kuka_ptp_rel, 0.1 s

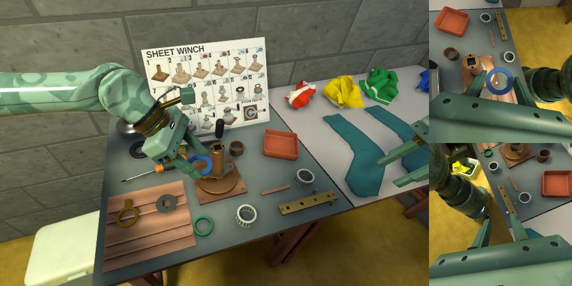R joints 105 73 -97 95 -83 96 -111, 466 -333 955, -10 57 -82, 99 17 0, 41. L joints 105 46 -100 113 -85 58 -50, 458 71 946, -3 -60 -80, -100 5 0, 58. Torso joints 259. Base. Head 6 46. Camera 180 8 1295, 70 7 -72, 10 -100 0

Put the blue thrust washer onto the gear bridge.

L: PTP_REL {A1 0.67, A2 -2.09, A3 0.25, A4 -2.34, A5 -1.21, A6 -0.49, A7 4.30}
L: GRIP(47.7)
